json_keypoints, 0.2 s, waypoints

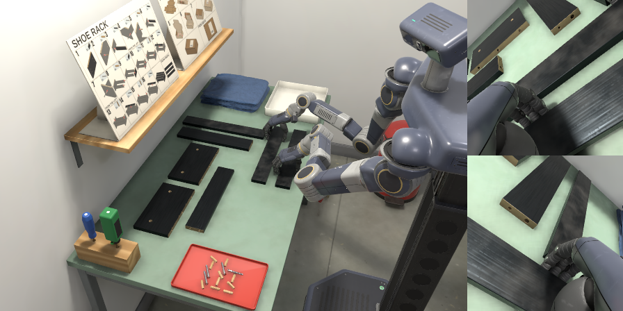R 519 -411 15, 0 1 -100, 100 -1 0, 54, tips 15 12 125, 22 81 126, 5 81 125, -12 82 122, -27 78 109. L 423 -207 15, 0 0 -100, -100 0 0, 54, tips 15 -11 124, 21 -80 125, 4 -80 125, -13 -80 121, -27 -75 109. Base. Camera 247 1077 1093, 24 -75 -62, -95 -30 0
{"right": {"points": [518.8, -412.9, 134.5, 481.5, -411.2, 14.6, 555.5, -411.6, 14.5], "thumb": [15.0, 12.0, 124.5], "index": [21.8, 80.8, 125.5], "middle": [4.7, 81.4, 125.0], "ring": [-11.9, 81.7, 121.9], "little": [-27.3, 77.6, 109.4]}, "left": {"points": [423.0, -207.9, 134.5, 385.6, -207.3, 14.7, 459.6, -207.6, 14.4], "thumb": [14.7, -11.1, 124.5], "index": [20.6, -79.9, 125.3], "middle": [3.9, -80.4, 125.1], "ring": [-12.8, -80.4, 121.4], "little": [-27.5, -75.4, 109.0]}, "base": [0.0, 0.0, 0.000]}

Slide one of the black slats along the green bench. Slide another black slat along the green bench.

{"right": {"points": [518.6, -450.9, 133.2, 488.3, -449.5, 13.4, 547.3, -450.0, 13.1], "thumb": [15.5, 42.5, 118.1], "index": [20.7, 63.8, 123.0], "middle": [4.6, 72.9, 123.5], "ring": [-12.4, 77.1, 120.8], "little": [-27.2, 78.4, 109.4]}, "left": {"points": [422.6, -244.2, 133.7, 392.7, -244.2, 13.7, 451.9, -244.7, 13.6], "thumb": [14.7, -33.1, 121.0], "index": [20.6, -67.4, 123.8], "middle": [4.6, -74.4, 124.1], "ring": [-11.8, -76.9, 121.5], "little": [-27.4, -76.1, 108.9]}, "base": [-0.1, -0.2, 0.000]}
